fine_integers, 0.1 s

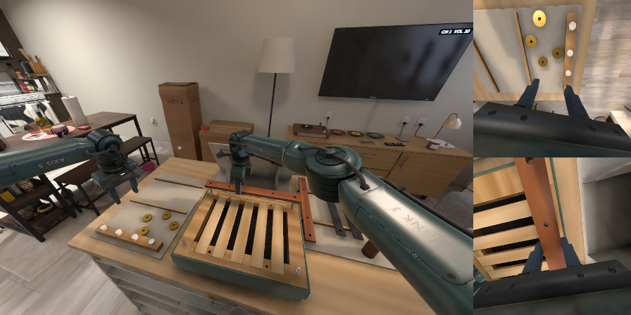R 599 -6 150, -1 0 -100, 98 -22 -2, 35. L 515 385 191, 7 13 -99, -87 49 0, 50. Base. Camera 119 1 582, 86 1 -52, 1 -100 0
59861,-642,15024,-24413,-19567,137,3509,51542,38474,19121,-15192,26010,1138,4983,0,0,0

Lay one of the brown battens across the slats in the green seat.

59947,-625,13945,-24473,-19521,95,0,51549,38443,19134,-15193,26010,1138,4983,9,16,-1
